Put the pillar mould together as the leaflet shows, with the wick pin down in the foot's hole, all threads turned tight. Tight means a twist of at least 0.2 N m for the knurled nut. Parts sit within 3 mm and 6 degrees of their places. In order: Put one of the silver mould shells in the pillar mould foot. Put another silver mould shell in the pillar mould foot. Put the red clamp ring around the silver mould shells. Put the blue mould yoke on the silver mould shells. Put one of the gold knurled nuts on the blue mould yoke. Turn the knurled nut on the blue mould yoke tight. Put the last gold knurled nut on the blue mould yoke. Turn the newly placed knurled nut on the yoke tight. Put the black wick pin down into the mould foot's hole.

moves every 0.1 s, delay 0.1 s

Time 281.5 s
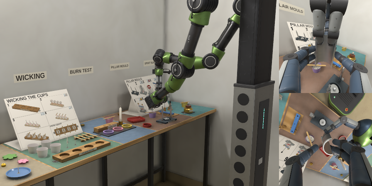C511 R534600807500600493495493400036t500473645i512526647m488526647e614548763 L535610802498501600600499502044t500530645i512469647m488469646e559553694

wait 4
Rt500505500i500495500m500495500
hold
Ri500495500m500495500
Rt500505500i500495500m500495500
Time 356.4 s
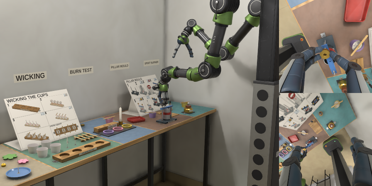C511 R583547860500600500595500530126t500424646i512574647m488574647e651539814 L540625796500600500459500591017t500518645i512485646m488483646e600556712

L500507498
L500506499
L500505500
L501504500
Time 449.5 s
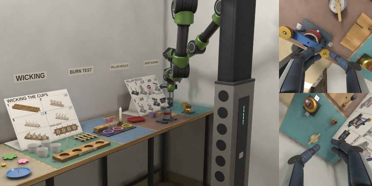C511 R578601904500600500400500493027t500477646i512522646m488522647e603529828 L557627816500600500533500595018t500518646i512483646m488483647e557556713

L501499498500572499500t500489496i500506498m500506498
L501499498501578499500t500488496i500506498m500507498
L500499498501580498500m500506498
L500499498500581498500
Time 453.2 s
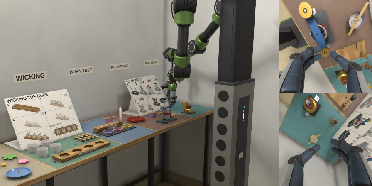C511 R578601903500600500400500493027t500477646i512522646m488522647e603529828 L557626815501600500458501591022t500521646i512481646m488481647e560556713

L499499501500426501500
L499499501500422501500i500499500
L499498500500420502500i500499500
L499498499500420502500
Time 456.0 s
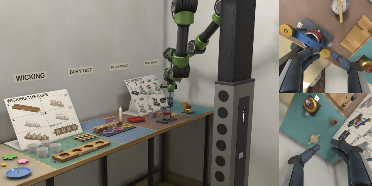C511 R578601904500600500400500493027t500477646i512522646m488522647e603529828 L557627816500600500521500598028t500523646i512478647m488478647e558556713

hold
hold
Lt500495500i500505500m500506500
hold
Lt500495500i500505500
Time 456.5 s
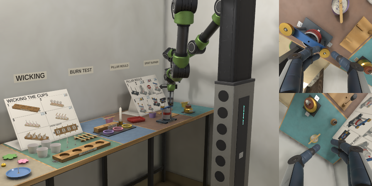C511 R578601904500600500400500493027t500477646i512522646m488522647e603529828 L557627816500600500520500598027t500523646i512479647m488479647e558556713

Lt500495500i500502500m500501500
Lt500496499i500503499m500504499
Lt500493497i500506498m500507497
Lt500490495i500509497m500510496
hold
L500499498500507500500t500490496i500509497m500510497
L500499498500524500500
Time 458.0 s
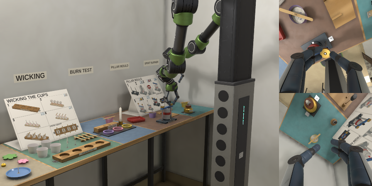C511 R578601904500600500400500493027t500477646i512522646m488522647e603529828 L557628815498600500599502514018t500519645i512484646m488484646e553550729

L500498498499581499500
L500498498498581499500
L499498498498581499500
L499498498498581500500
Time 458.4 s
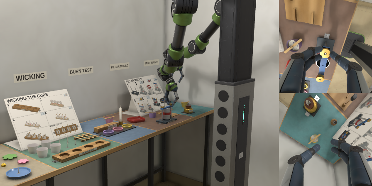C511 R578601904500600500400500493027t500477646i512522646m488522647e603529828 L557628815499600502574502432018t500519645i512484646m488484646e553541745

L499498498499581500500
L500498498499581501500
L499498498499581501500
L499498498499581502500
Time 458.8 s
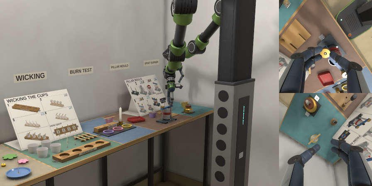C511 R578601904500600500400500493027t500477646i512522646m488522647e603529828 L557628815501600501494501400018t500519645i512484646m488484646e558536753

L499498499500581502500
L500498499500581502500
L500498499500581502500
L500498499500581502500
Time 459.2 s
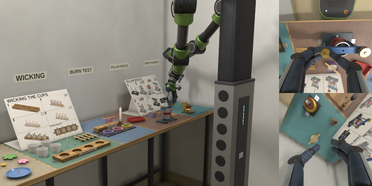C511 R578601904500600500400500493027t500477646i512522646m488522647e603529828 L557628815502600500419502441018t500519645i512483646m488484646e563543744

L500498499501581502500
L500499499501581501500
L500498499502581501500
L500498499502579501500
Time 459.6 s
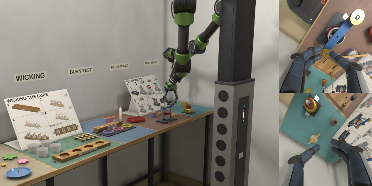C511 R578601904500600500400500493027t500477646i512522646m488522647e603529828 L557628816502600499403502525018t500519645i512483646m488484646e563551728

L500498499503574501500
L500498499503564501500
L500498499503552501500
L500498499503534500500
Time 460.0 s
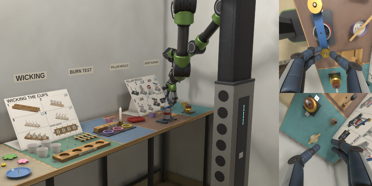C511 R578601904500600500400500493027t500477646i512522646m488522647e603529828 L557628816501600498453502588018t500519645i512483646m488484646e560555716

L500498499502518500500
hold
hold
hold
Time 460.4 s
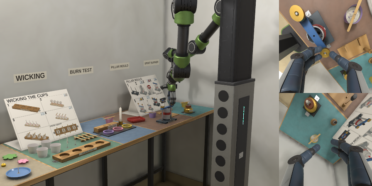C511 R578601904500600500400500493027t500477646i512522646m488522647e603529828 L557628816500600500480500598018t500519645i512483646m488484647e559556713

hold
L500495499t500495499i500504499m500504499
L499493499500496500500t500501500i500499500m500499500
L499493499500481500500t500502500i500498500m500498500
L499495498500463500500t500503500i500497500m500497500
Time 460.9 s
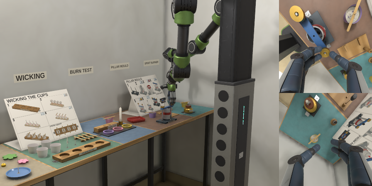C511 R578601904500600500400500493027t500477646i512522646m488522647e603529828 L557627816500600500480500598019t500519645i512483647m488483647e559556713

L500498498500444500500i500496500
L500499499500432500500t500502500m500496500
L500498500500424501500t500502501
L499498500500421502500t500502500
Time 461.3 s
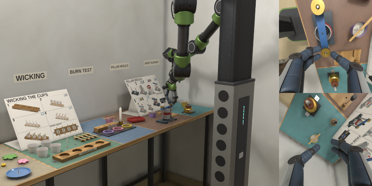C511 R578601903500600500400500493027t500477646i512522646m488522647e603529828 L557626815501600499435501576025t500521645i512479647m488480647e561555717

L499498500500420502500i500499500
L499498499500420502500t500501500
L499498498499420501500
L499498497499421501500
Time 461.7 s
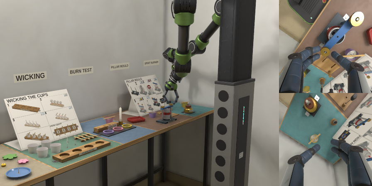C511 R578601904500600500400500493027t500477646i512522646m488522647e603529828 L557626816501600501400501499028t500523645i512478647m488478647e564549731

L500498497498421500500
L500498497498421500500
L500498497498420499500
L500498496499420499500
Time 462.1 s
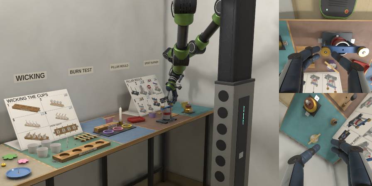C511 R578601904500600500400500493027t500477646i512522646m488522647e603529828 L557626816500600502436501423028t500524645i512478647m488478647e563540747

L501498496499420499500
L501498497499420499500
L501498497499420498500
L501498497500420498500
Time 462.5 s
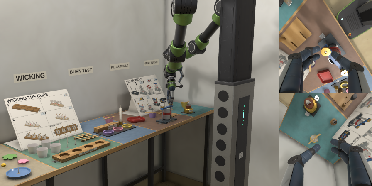C511 R578601904500600500400500493027t500477646i512522646m488522647e603529828 L557626816498600501518501402028t500524645i512478647m488478647e557537752

L502499498500420498500
L502501498500422498500
L502502498501431497500
L502503499501444498500
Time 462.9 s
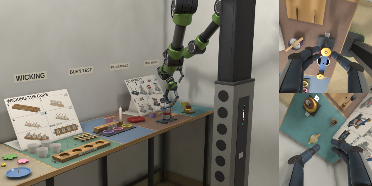C511 R578601904500600500400500493027t500477646i512522646m488522647e603529828 L557626815498600499587502451028t500524645i512478647m488478647e553544742

L502502499501463498500
hold
hold
hold
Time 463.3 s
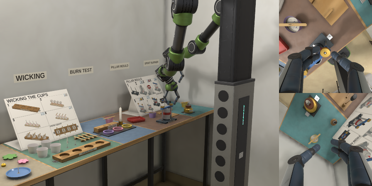C511 R578601903500600500400500493027t500477646i512522646m488522647e603529828 L557627815500600499600500498028t500524645i512478647m488478647e552548733

hold
L500499498501500500500
hold
hold
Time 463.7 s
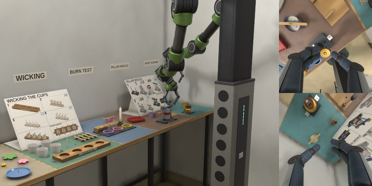C511 R578601904500600500400500493027t500477646i512522646m488522647e603529828 L557627815500600500600500500028t500524645i512478647m488478647e552549733

hold
L500500499t500495500i500505500m500506500
L501501499
Lt500495500i500505500m500506500
L501500499500502500500t500498500i500505500m500506500
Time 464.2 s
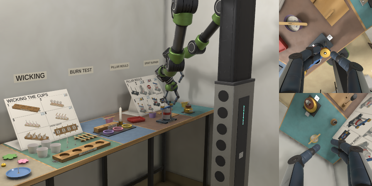C511 R578601904500600500400500493027t500477646i512522646m488522647e603529828 L557627815500600500600500500022t500521645i512481647m488481647e552549732

L500500498500512500500i500501500m500502499
L500500498500525500500t500491497i500507498m500508497
L500500498500542500500t500481492i500514494m500515494
L500500498500555500500t500475487i500520491m500520491
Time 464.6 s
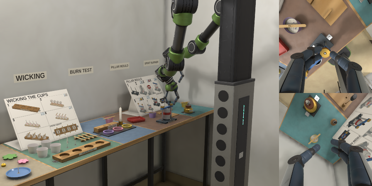C511 R578601903500600500400500493027t500477646i512522646m488522647e603529828 L557628815500600500599500490019t500519646i512482647m488484647e552548735

L500499498500563500500t500476488m500519492
L499498498500567500500m500519492
L499498498499568500500
L499498499499568500500
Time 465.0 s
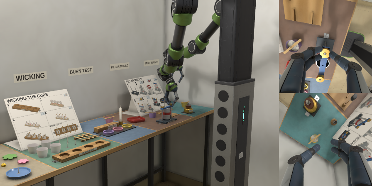C511 R578601904500600500400500493027t500477646i512522646m488522647e603529828 L557628815500600501574501433016t500517644i512484646m488485646e553541746

L499498499499569500500
L499498499499569500500
L499498499499569501500
L500498499500568501500
